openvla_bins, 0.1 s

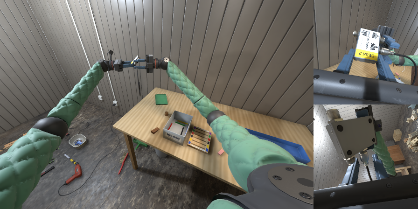R -144 -274 755, -99 7 -12, -2 80 60, 32. L -177 -294 806, 99 -11 10, 14 59 -79, 50. Camera 686, 0 -80 -60

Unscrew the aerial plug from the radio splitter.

129 128 128 125 121 137 74 128 129 129 130 136 118 92
